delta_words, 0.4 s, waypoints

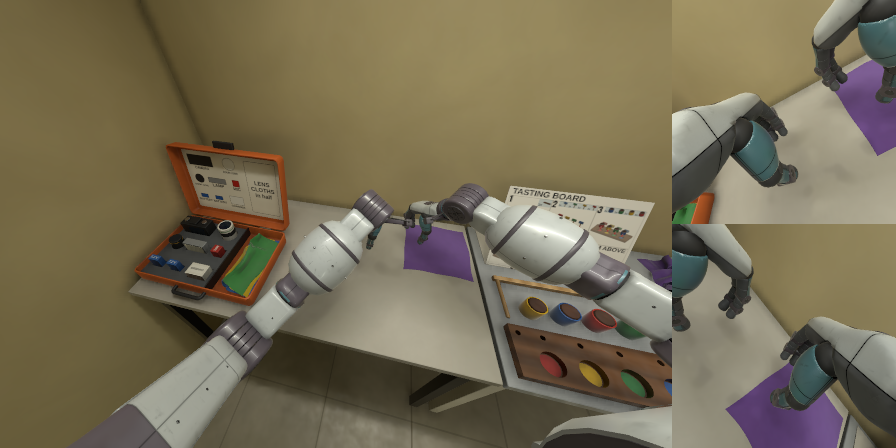R 289 601 559, 0 100 0, -27 0 96, 59, tips 21 18 154, 30 98 155, 6 98 155. L 119 604 541, -2 100 -1, -7 -1 -100, 60, tips 21 -18 153, 30 -98 155, 6 -98 154. Base. Head -5 45. Camera 1524, 0 71 71, 100 0 0

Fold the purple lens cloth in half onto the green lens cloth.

R right 149 down 29 cw 14 close 1t500500500i500500500m500500500 L right 150 down 28 away 45 tipaway 1 cw 14 tipright 1 close 1t500499500i500500500m500500500 B500500500
